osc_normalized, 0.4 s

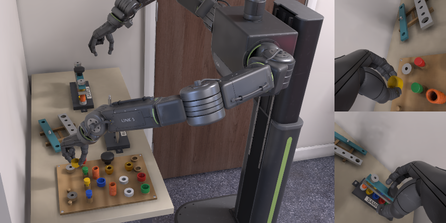R 494 -310 214, 0 0 -100, 100 0 0, 40, tips 13 13 104, 20 66 105, 5 66 105, -9 34 55, -18 32 50. L 642 144 74, 10 9 -99, -69 72 0, 19, tips 13 -23 104, 20 -54 105, 6 -55 105, -8 -34 51, -18 -33 46. Base. Camera 666 1125 856, -25 -81 -53, -96 27 4

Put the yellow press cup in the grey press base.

[-0.001, -0.002, 0.000, 0.000, 0.000, 0.000, 0.00, 0.000, 0.000, 0.000, 0.000, 0.000, 0.000, 0.000, 0.000, 0.000, 0.000, 0.000, 0.000, 0.000, 0.000, 0.000, -0.330, -0.410, 0.241, -0.005, 0.005, -0.109, 0.89, 0.000, 0.000, 0.000, 0.000, 0.000, 0.000, 0.000, 0.000, 0.000, 0.001, -0.002, -0.017, 0.000, 0.000, -0.007, 0.000, 0.000, 0.000]
